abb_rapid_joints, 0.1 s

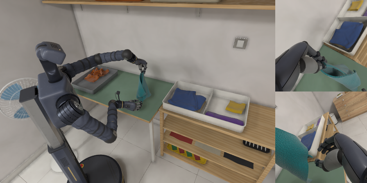R joints 27 3 -69 86 -48 -85 163, 565 35 943, 87 35 -34, 38 -93 0, 23, tips 15 28 124, 21 66 125, 4 66 125, -13 66 122, -28 69 109. L joints 85 23 -70 87 46 -92 59, 652 87 1172, 6 7 -100, -100 -7 -7, 0, tips 15 -41 126, 24 -50 126, 6 -51 126, -10 -43 56, -22 -41 51. Torso joints 787. Base. Camera 137 -986 1880, 31 74 -60, 89 -45 -9
T_ROB_R: MoveAbsJ [26.9,3.0,-68.7,85.9,-47.8,-85.5,163.0], vmax, fine, tool0;
T_ROB_R: g_MoveTo 22.6;
T_ROB_R: Set_thumb [14.6,28.1,124.2];
T_ROB_R: Set_index [20.8,65.6,125.3];
T_ROB_R: Set_middle [4.0,65.8,125.1];
T_ROB_R: Set_ring [-12.7,66.3,121.5];
T_ROB_R: Set_little [-27.6,68.7,109.4];
T_ROB_L: MoveAbsJ [85.3,22.5,-70.4,86.9,45.9,-91.8,59.0], vmax, fine, tool0;
T_ROB_L: g_MoveTo 0.0;
T_ROB_L: Set_thumb [14.9,-40.5,125.6];
T_ROB_L: Set_index [24.0,-50.3,125.7];
T_ROB_L: Set_middle [5.8,-50.9,126.2];
T_ROB_L: Set_ring [-10.1,-43.5,56.0];
T_ROB_L: Set_little [-21.9,-41.5,51.3];
Set_torso [787.4];
Set_base [0.0,0.0,0.0];

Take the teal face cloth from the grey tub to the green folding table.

T_ROB_R: MoveAbsJ [27.1,2.7,-68.6,85.1,-47.8,-85.2,163.3], vmax, fine, tool0;
T_ROB_R: g_MoveTo 22.4;
T_ROB_R: Set_thumb [15.1,27.9,125.0];
T_ROB_R: Set_index [20.8,66.1,125.8];
T_ROB_R: Set_middle [4.0,65.3,125.3];
T_ROB_R: Set_ring [-12.6,64.3,121.5];
T_ROB_R: Set_little [-27.7,66.7,109.4];
T_ROB_L: Set_thumb [16.6,-60.6,118.3];
T_ROB_L: Set_index [21.6,-40.3,121.7];
T_ROB_L: Set_middle [5.9,-42.1,121.6];
T_ROB_L: Set_ring [-10.2,-43.7,55.6];
T_ROB_L: Set_little [-21.5,-41.5,51.3];
Set_base [-0.3,0.0,0.0];
